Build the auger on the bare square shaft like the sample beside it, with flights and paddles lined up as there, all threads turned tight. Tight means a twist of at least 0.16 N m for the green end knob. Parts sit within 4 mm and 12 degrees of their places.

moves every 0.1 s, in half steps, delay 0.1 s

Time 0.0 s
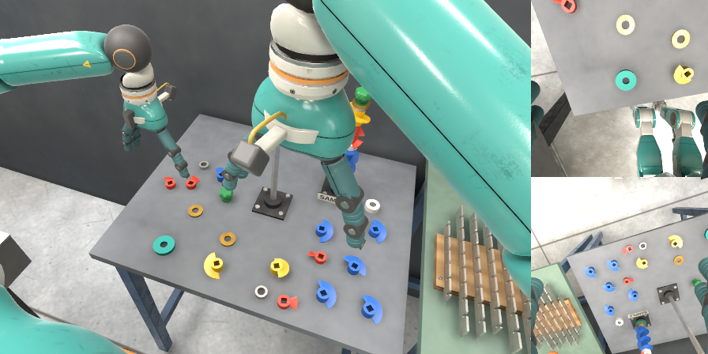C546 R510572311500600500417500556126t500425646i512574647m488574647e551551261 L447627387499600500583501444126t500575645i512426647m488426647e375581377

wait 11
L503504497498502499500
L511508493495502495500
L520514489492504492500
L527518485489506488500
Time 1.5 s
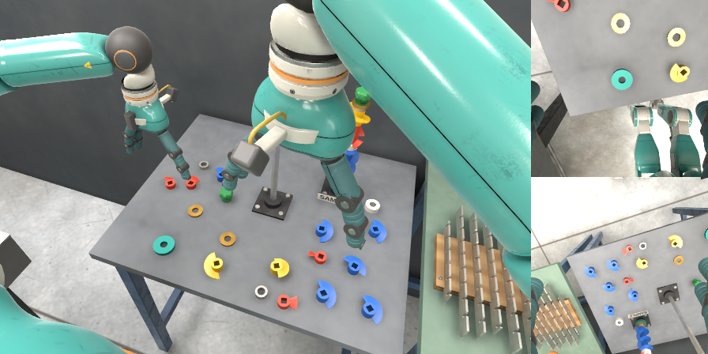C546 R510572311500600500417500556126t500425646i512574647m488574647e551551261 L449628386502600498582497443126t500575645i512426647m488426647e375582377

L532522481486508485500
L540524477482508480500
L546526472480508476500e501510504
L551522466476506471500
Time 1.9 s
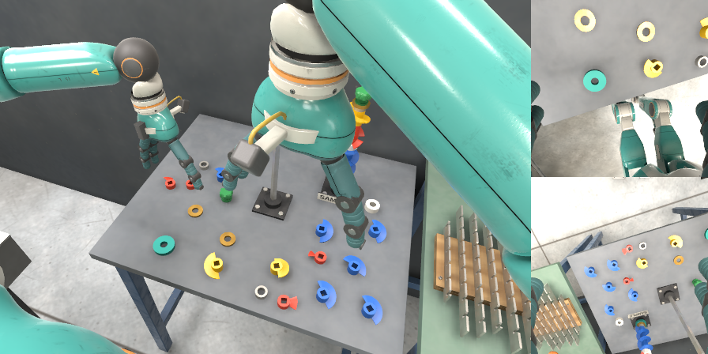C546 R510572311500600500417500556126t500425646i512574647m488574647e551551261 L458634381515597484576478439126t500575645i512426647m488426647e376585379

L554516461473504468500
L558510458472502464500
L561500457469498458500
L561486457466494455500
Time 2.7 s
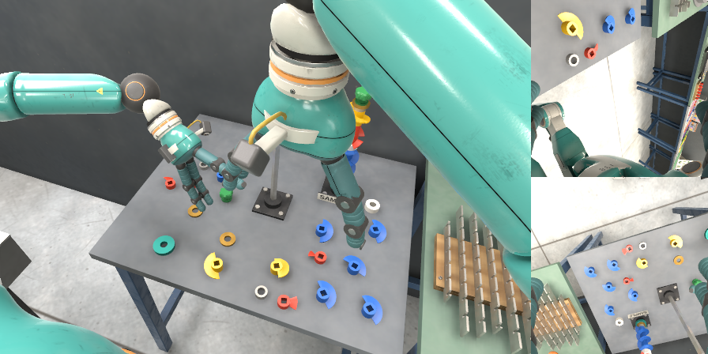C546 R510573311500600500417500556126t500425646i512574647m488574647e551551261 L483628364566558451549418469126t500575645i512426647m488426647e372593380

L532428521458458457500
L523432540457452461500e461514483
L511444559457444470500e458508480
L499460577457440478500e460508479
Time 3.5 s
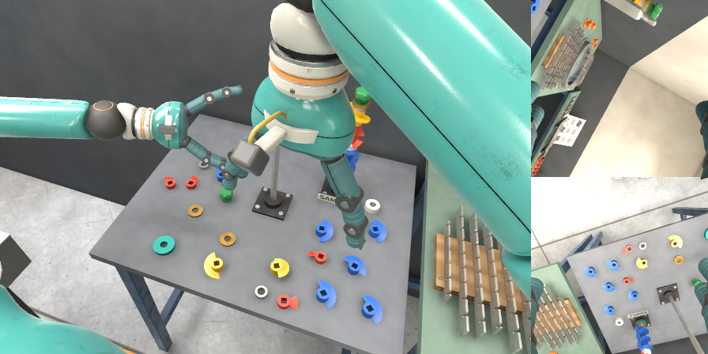C546 R510572311500600500417500556126t500425646i512574647m488574647e551551261 L487610389599509506505412547126t500575645i512426647m488426647e356599372

L440558571453442518500e476490479
L432570559450446521500e476486479
L427568545447448520500e480486480
L427566529445450518500
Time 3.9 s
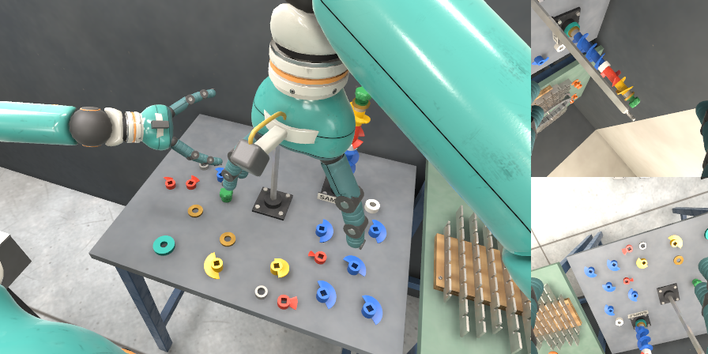C546 R510572311500600500417500556126t500425646i512574647m488574647e551551261 L473623405587530539490434574126t500575645i512426647m488426647e350596368

L428560516444454516500
L430550508446456514500
L434544498447456509500
L440536491448458507500
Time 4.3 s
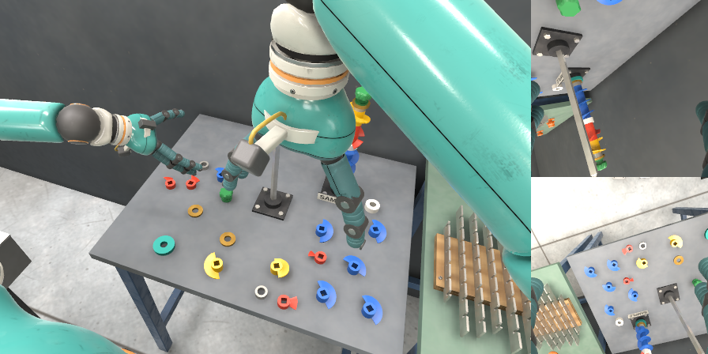C546 R510572311500600500417500556126t500425646i512574647m488574647e551551261 L457636409567558547467466588126t500575645i512426647m488426647e347592364

L447528487452460504500
L452522483455464503500
L458518480459466502500
L464512480466470503500
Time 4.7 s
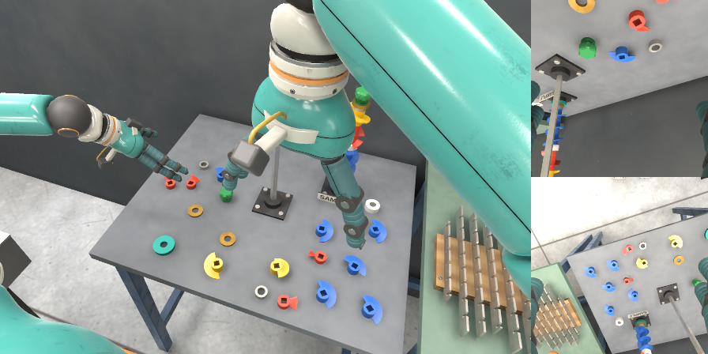C546 R510573311500600500417500556126t500425646i512574647m488574647e551551261 L446642406552575541443495582126t500575645i512426647m488426647e345589361

L470508481469474502500
L475506482473478501500
L479504483478480502500
L484504486482484503500
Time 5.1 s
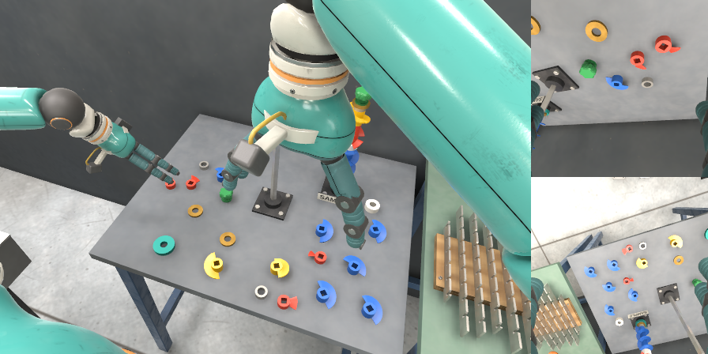C546 R510572311500600500417500556126t500425646i512574647m488574647e551551261 L439644401543584531428512568126t500575645i512426647m488426647e343587358

L489502488488490501500
L494500493492496500500
hold
hold
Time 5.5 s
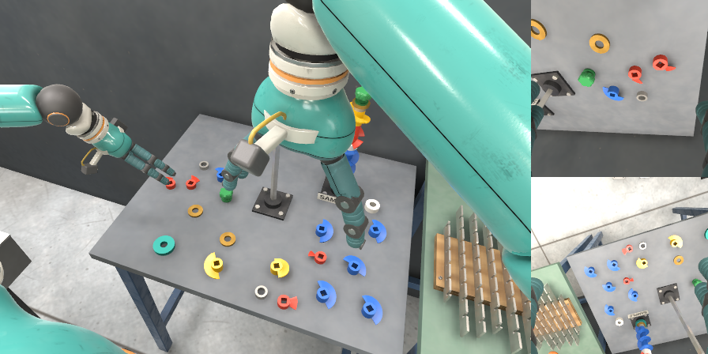C546 R510572311500600500417500556126t500425646i512574647m488574647e551551261 L437644399542587528424516563126t500575645i512426647m488426647e343586357

L506510500499504502500t500497500i500503500m500503500
L513518501497510505500t500489500i500511500m500511500
L515522502496516507500t500488500i500512500m500512500
L517524504494518510500t500490500i500511500m500511500
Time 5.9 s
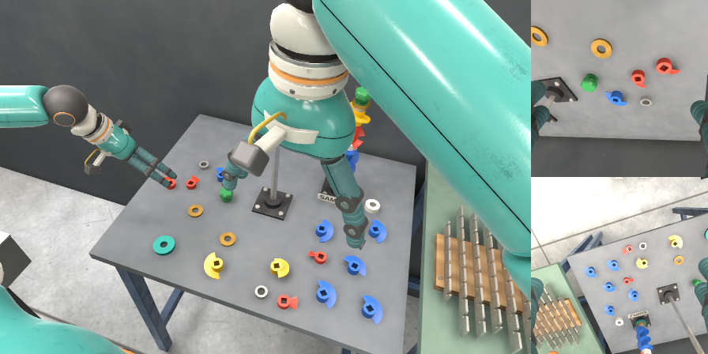C546 R510572311500600500417500556126t500425646i512574647m488574647e551551261 L439647399541588524427515567117t500568646i512434647m488434647e344588360

L524530504493520512500t500493500i500511500m500511500
L528536503493524514500t500494500i500511500m500511500
L530538505494526516500t500494500i500511500m500511500
L530540505494528518500t500494500i500511499m500511499e551542545
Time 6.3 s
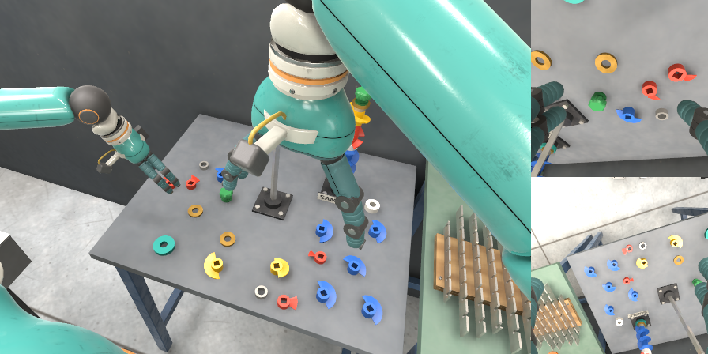C546 R510572311500600500417500556126t500425646i512574647m488574647e551551261 L444655400534593512439512579091t500557646i512449647m488449647e353599371

L532540504494528518500t500493499i500511494m500511494e556536541
L532538504496528516500t500492499i500512489m500512489
L530538505498526517500t500491499i500513486m500513486
L530540505498526517500t500491495i500511489m500511489
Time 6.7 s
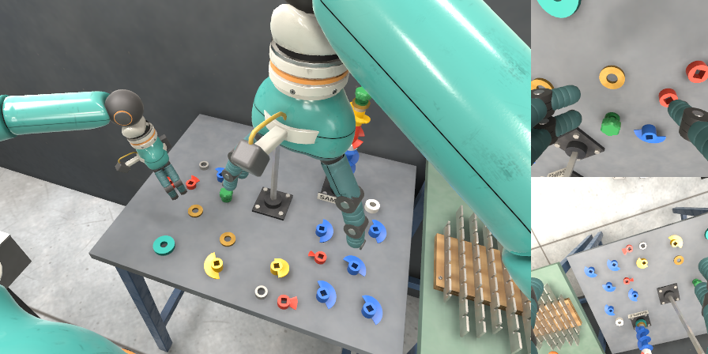C546 R510573311500600500417500556126t500425646i512574647m488574647e551551261 L450663401525597504454508588069t500549645i512463639m488463639e362605377

L530540503498526517500t500491492i500503494m500503494
L530540503500526516500t500491489i500502498m500502498
L528538503500526516500t500488489i500502500m500502500
L525538502502524516500t500492496i500502500m500502500
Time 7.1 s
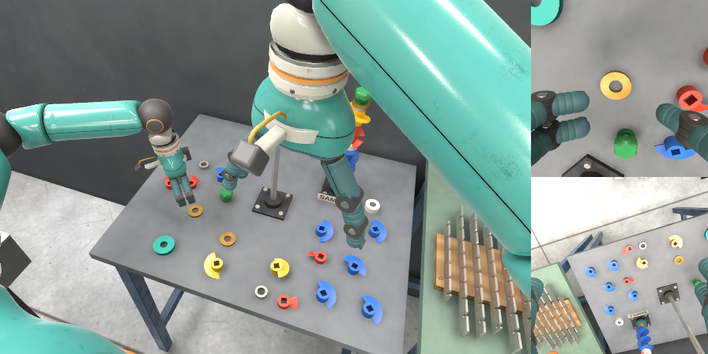C546 R510572311500600500417500556126t500425646i512574647m488574647e551551261 L456671401512599500471504596049t500537636i512470631m488470631e375612382

L521534501502522514500t500500504i500504499m500504499
L515528502501518512500t500504502i500501500m500501500
L509522502502514508500t500499496
L506518500501510506500i500499500m500499500
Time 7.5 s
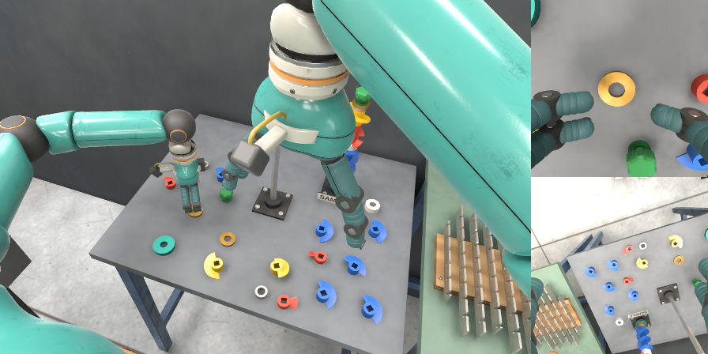C546 R510573311500600500417500556126t500425646i512574647m488574647e551551261 L460679401502600500487501599043t500533633i512473631m488473631e386617385

L502510500501506504500t500496496
Lt500500499i500501500m500501500
L500500500t500499499i500499500m500499500
hold
L500502500i500499500m500499500
L499514496t500499500
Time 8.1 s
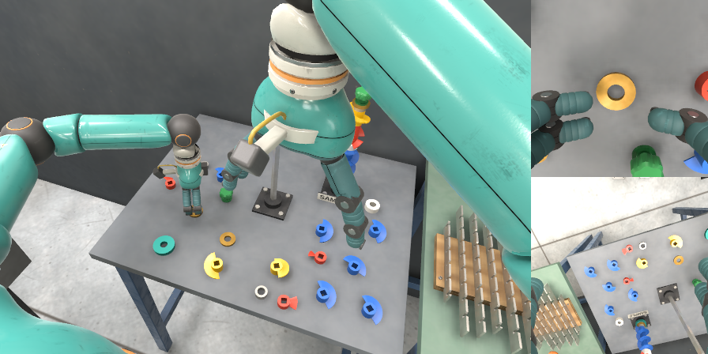C546 R510572311500600500417500556126t500425646i512574647m488574647e551551261 L461680401500600500489500599041t500530629i512472630m488472630e387618385

L499528494
L499534494
L500532498
L500526500
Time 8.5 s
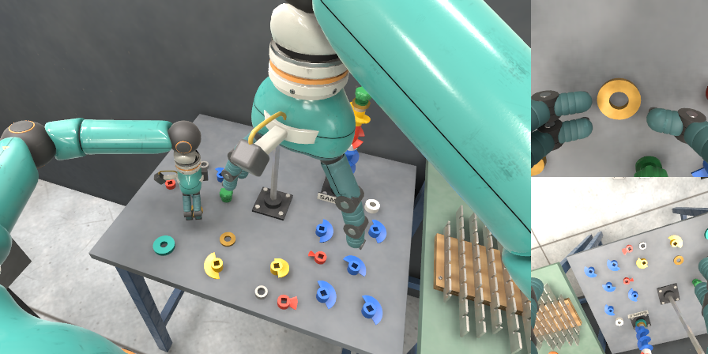C546 R510573311500600500417500556126t500425646i512574647m488574647e551551261 L460685400500600500489500599040t500529629i512472630m488472630e387620385

L500518500
L500508500
hold
L500500500
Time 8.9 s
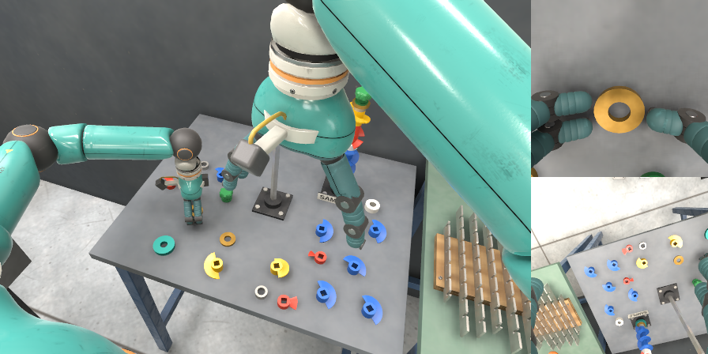C546 R510572311500600500417500556126t500425646i512574647m488574647e551551261 L460689400500600500489500599040t500529629i512472630m488472630e388622385

Lt500492500i500508500m500508500
Lt500499500i500501500m500501500
Lt500497499i500502499m500502499
Lt500498500i500505500m500505500
Li500505500m500505500
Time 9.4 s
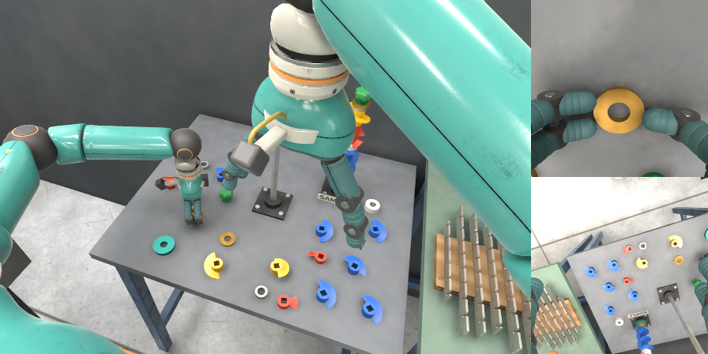C546 R510572311500600500417500556126t500425646i512574647m488574647e551551261 L460689400500600500489500599034t500526629i512475630m488475630e387622385

Lt500497501
Lt500499499i500500499m500500499
Lt500497498i500502499m500502499
Lt500494497i500504498m500504498
Lt500494497i500505498m500505498
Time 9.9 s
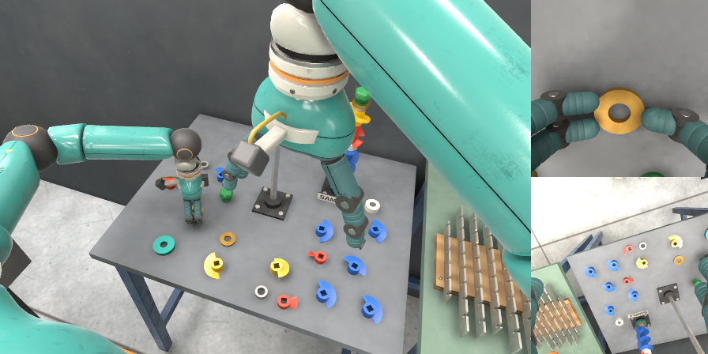C546 R510572311500600500417500556126t500425646i512574647m488574647e551551261 L460689400500600500489500599030t500525630i512477631m488477630e387622385

Lt500493497i500506498m500506498
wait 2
L500492500
L500482500
L500470502
L500466498
L492468484
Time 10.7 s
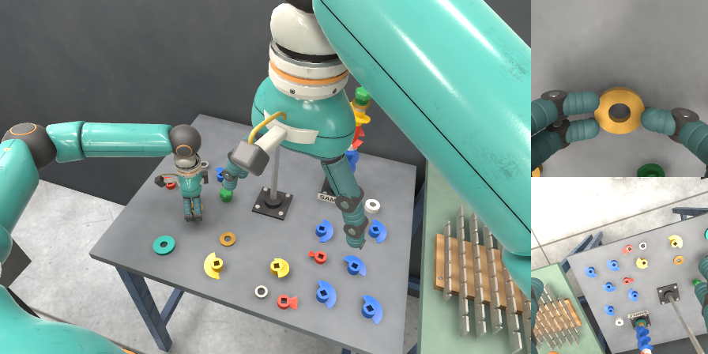C546 R510573311500600500417500556126t500425646i512574647m488574647e551551261 L460686401500600500489500599030t500525630i512477631m488477630e387620385

L483474467
L474478447e470478495
L468482432
L463490419
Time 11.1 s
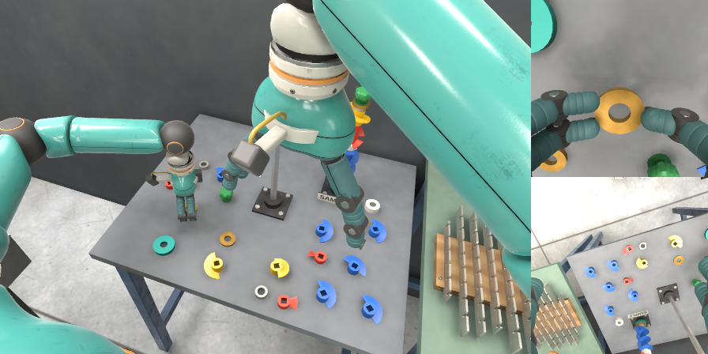C546 R510573311500600500417500556126t500425646i512574647m488574647e551551261 L457680394500600500489500599030t500525630i512477631m488477630e383617384

L459500411
L467504426
L477504450
L490502476
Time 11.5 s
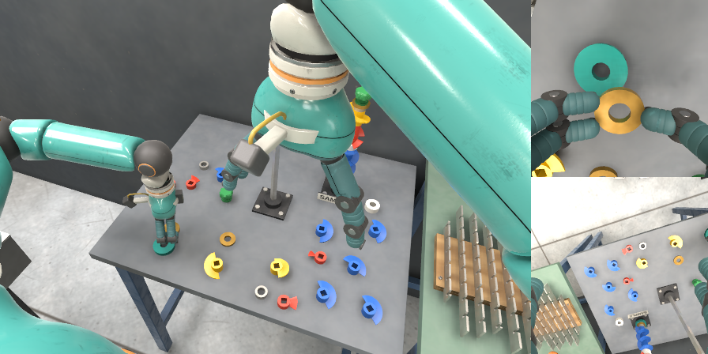C546 R510572311500600500417500556126t500425646i512574647m488574647e551551261 L449679377500600500489500599030t500525630i512477631m488477630e374614382

L496502493
hold
L500500500
L498502500
L489514497500500502500
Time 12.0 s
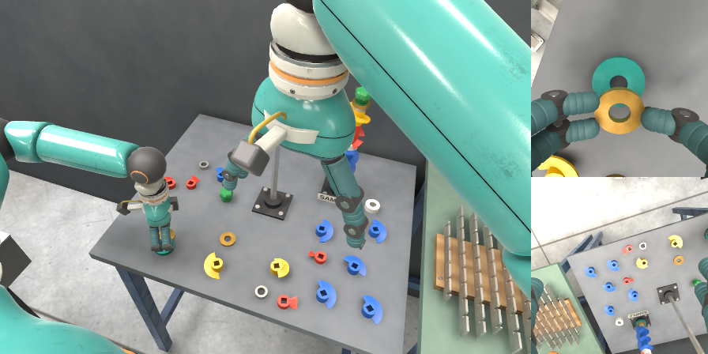C546 R510572311500600500417500556126t500425646i512574647m488574647e551551261 L448679374500600500489500599030t500525630i512477631m488477630e373614382

L480528495499500504500
L484530496
L496526499
L500518500
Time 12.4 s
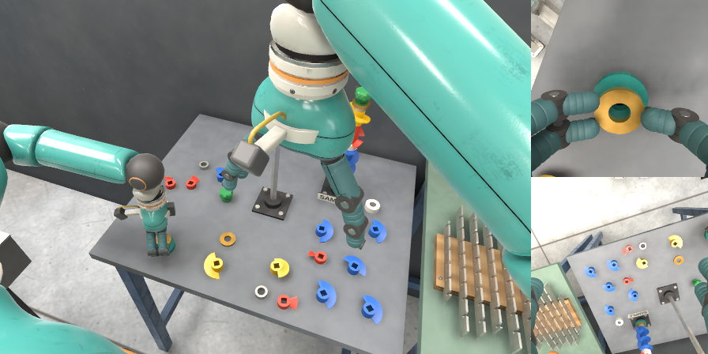C546 R510572311500600500417500556126t500425646i512574647m488574647e551551261 L445684373498600499489500599030t500525630i512477631m488477630e372616381

L502512500t500495498i500504499m500504499
Lt500498499i500502499m500502499
Lt500501500i500499500m500499500
Lt500502500i500497500m500498500
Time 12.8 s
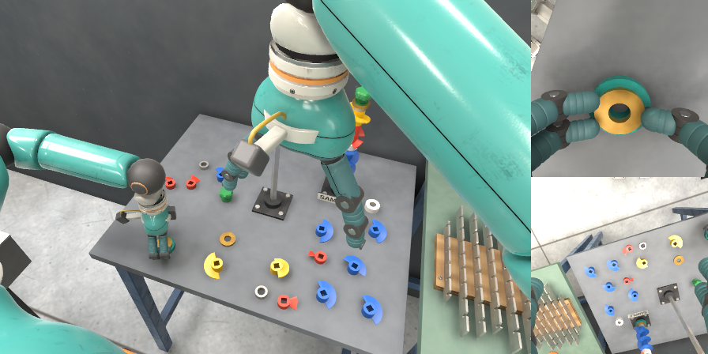C546 R510572311500600500417500556126t500425646i512574647m488574647e551551261 L445687373498600499489500599030t500525630i512477631m488477630e372617381

Lt500504500i500496500m500496500
Lt500505500i500495500m500495500
Li500496500m500495500
hold
hold
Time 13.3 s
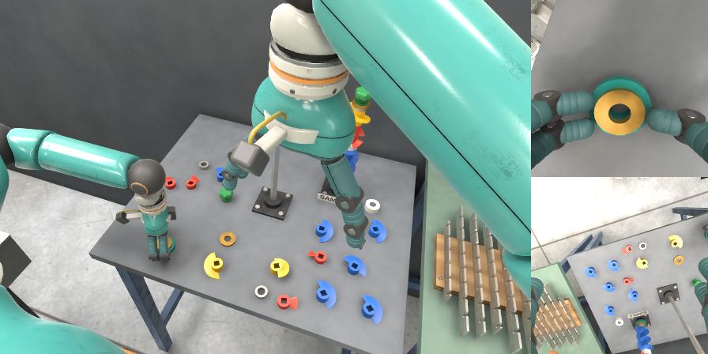C546 R510572311500600500417500556126t500425646i512574647m488574647e551551261 L445687373498600499489500599040t500530630i512472631m488473630e372617381

hold
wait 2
L500490500t500504503i500494504m500494504
L498478500t500505504
L500464500i500495503
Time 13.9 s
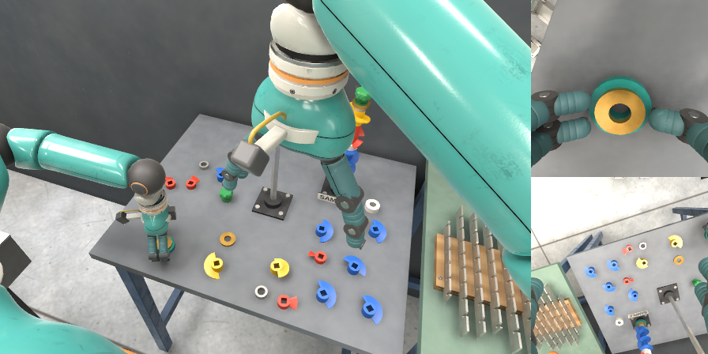C546 R510573311500600500417500556126t500425646i512574647m488574647e551551261 L445686373498600499489500599044t500531630i512470632m488470631e372617381

L500454500
L500458500501498496500
L500470500501496487500
L502486501498492476500t500501500
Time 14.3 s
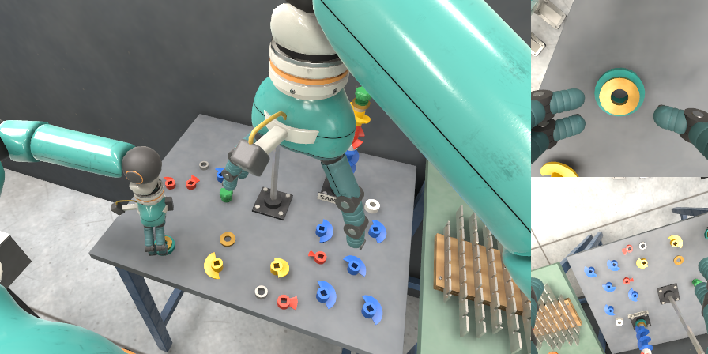C546 R510573311500600500417500556126t500425646i512574647m488574647e551551261 L445678373500600500489500599053t500535634i512466635m488465634e371613381

L505500503497490466500e439472470
L505510503498488459500
L502514501499486455500
L500516500501486456500
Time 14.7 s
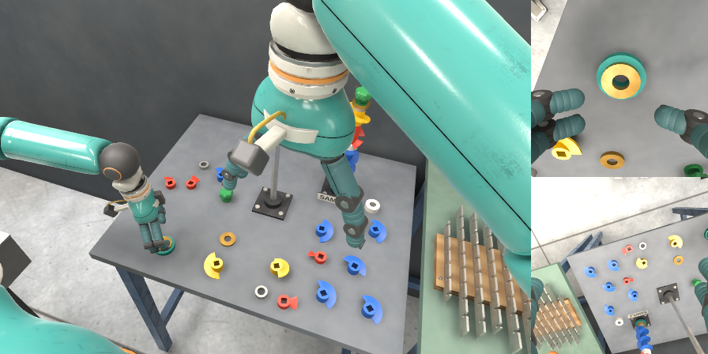C546 R510572311500600500417500556126t500425646i512574647m488574647e551550261 L446676373522597499482505598054t500536634i512465635m488465634e359607375

L498514500504488460500
L498512499502490467500
L498510499502494475500
L500506500501496487500
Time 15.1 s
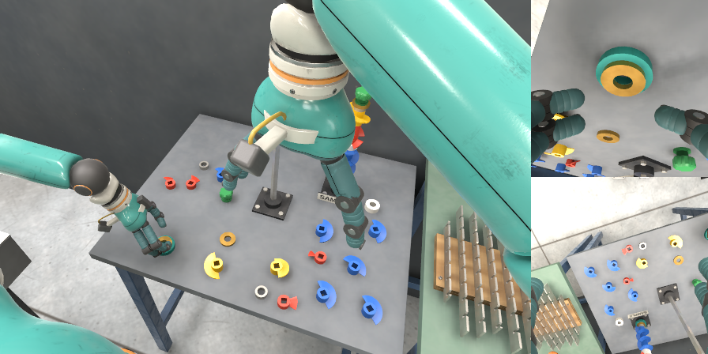C546 R510573311500600500417500556126t500425646i512574647m488574647e551550261 L446679373549587503476510597054t500536634i512465635m488465634e348601367

L500502500501498496500
hold
hold
L500512500
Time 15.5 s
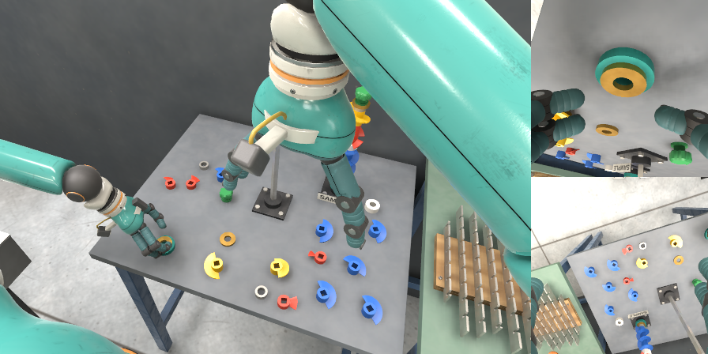C546 R510573311500600500417500556126t500425646i512574647m488574647e551550261 L446680374554584505475511596054t500536634i512465635m488465634e346600366

L500526500498502500500
L500532502
L500528502
L500522500
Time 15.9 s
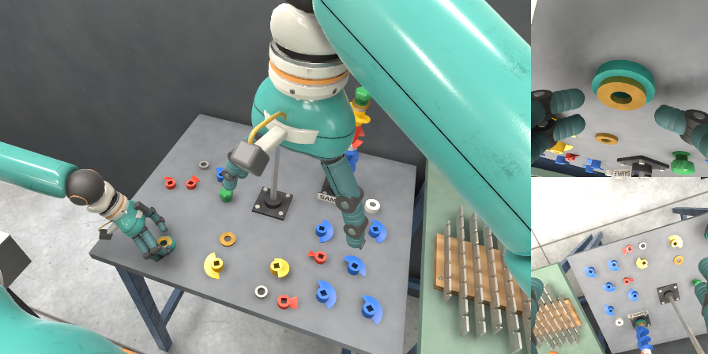C546 R510573311500600500417500556126t500425646i512574647m488574647e551550261 L446684374554584504476511596054t500536634i512465635m488465634e347603367

L500518500t500498497i500503496m500503496
L500512500t500497499i500501500m500501500
L500510498t500496500i500502500m500503500
L500508498t500494499i500504500m500504500
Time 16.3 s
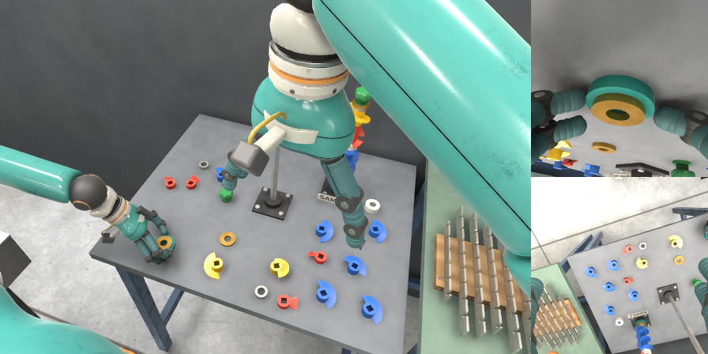C546 R510572311500600500417500556126t500425646i512574647m488574647e551550261 L446688374554584504476511596050t500535631i512467633m488467632e348605367

Lt500493498i500505498m500506498
Lt500495499i500505499
Lt500496499i500505499
Lt500495497i500506497m500503497
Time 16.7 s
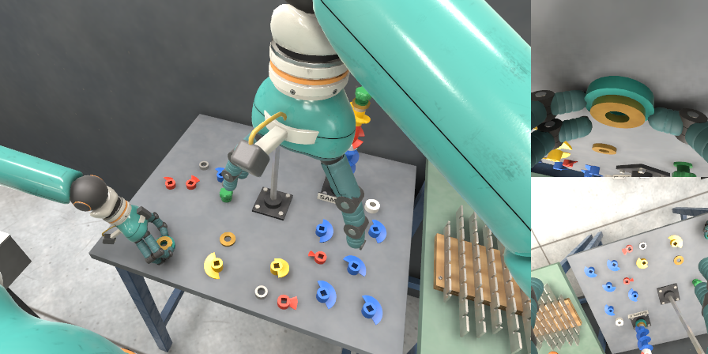C546 R510573311500600500417500556126t500425646i512574647m488574647e551550261 L447688374554584504476511596043t500530630i512468632m488472632e348606368

Lt500491496i500510496m500506497
Lt500492497
Li500510498
hold
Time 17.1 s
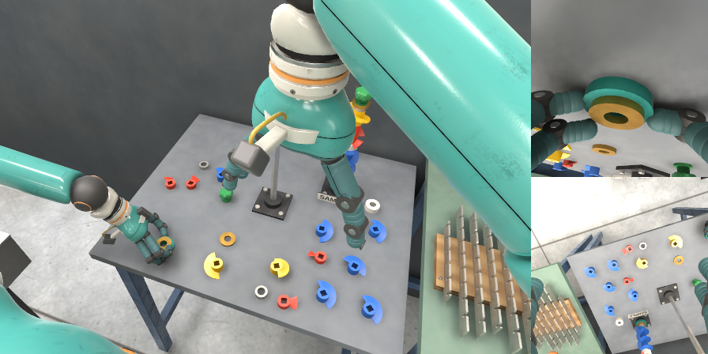C546 R510573311500600500417500556126t500425646i512574647m488574647e551550261 L447688374554584504476512596040t500529629i512468631m488477629e348606368

L498494500
L498484499
L500472500
L502464500
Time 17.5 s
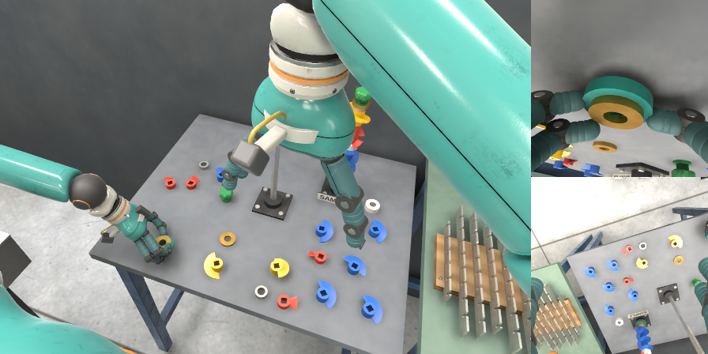C546 R510573311500600500417500556126t500425646i512574647m488574647e551550261 L446686374554584504475512596039t500529629i512467632m488478629e347605367

L509452502
L517442502
L528428503
L536416505
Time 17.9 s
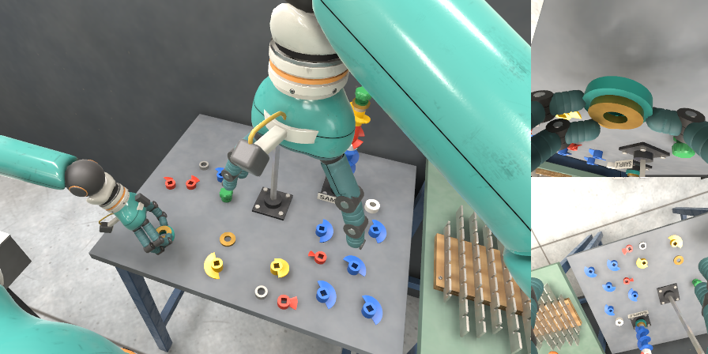C546 R510572311500600500417500556126t500425646i512574647m488574647e551550261 L449675374554584504475511596039t500529629i512467632m488478629e347600366

L546406509
L548402510498500500500
L551402514e540498529
L553402515e546502534
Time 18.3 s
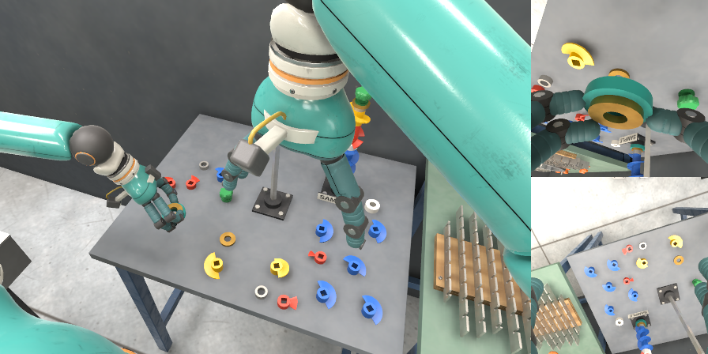C546 R510573311500600500417500556126t500425646i512574647m488574647e551550261 L458655376554584503475512596039t500529629i512467632m488478629e351599369

L554402517e559504537
L554402519
L555404523
L558406524
